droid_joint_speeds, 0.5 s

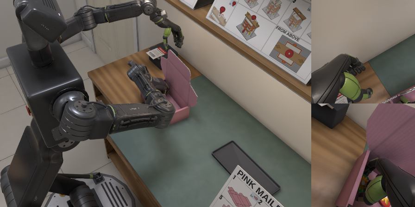R joints 64 1 -93 82 27 -82 92, 486 90 818, -1 1 -100, 100 -7 -1, 47, tips 15 16 124, 24 77 125, 6 80 125, -10 40 62, -21 39 56. L joints 74 37 -62 76 72 -68 37, 626 168 1007, -13 -33 -94, -99 7 12, 50, tips 15 -15 124, 21 -79 125, 4 -79 125, -13 -80 122, -27 -82 109. Torso joints 442. Base. Camera -70 -857 1893, 35 60 -72, 86 -51 -1

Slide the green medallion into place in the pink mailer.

[0.00, 0.03, 0.00, 0.03, 0.00, -0.01, 0.00, 0.34, -0.002, -0.043, 0.003, 0.000, 0.033, 0.002, 0.001, 0.033, 0.002, 0.000, 0.000, 0.005, -0.001, 0.000, 0.004, 0.00, 0.00, 0.00, 0.00, 0.00, 0.00, 0.00, 0.48, 0.000, 0.000, 0.000, 0.000, 0.000, 0.000, 0.000, 0.000, 0.000, 0.000, 0.000, 0.000, 0.000, 0.000, 0.000, 0.000, 0.000, 0.000, 0.000]
